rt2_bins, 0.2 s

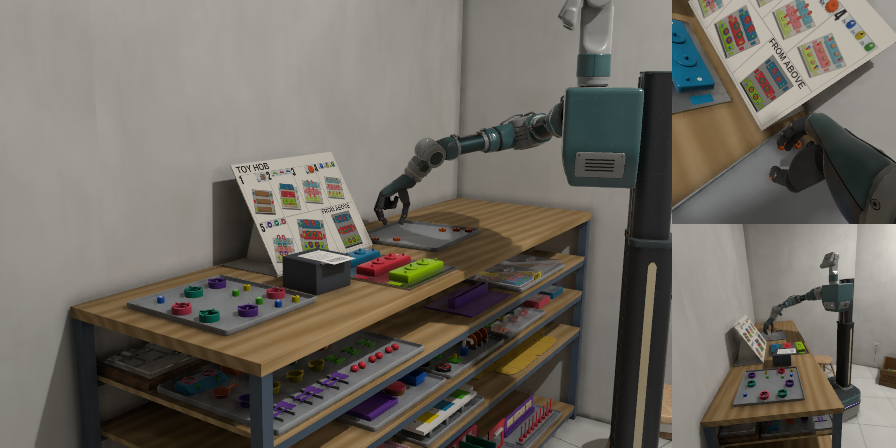R 567 -257 72, -1 -1 -100, 99 17 -1, 31, tips 15 23 124, 24 70 125, 7 70 125, -10 40 66, -21 39 59. Base. Camera 139 1825 484, 27 -94 -20, -96 -28 0

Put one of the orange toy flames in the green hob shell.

0 125 110 115 128 128 134 173 128 128 128 128 128 128 128 128 128 128 128 128 128 128 128 128 128 128
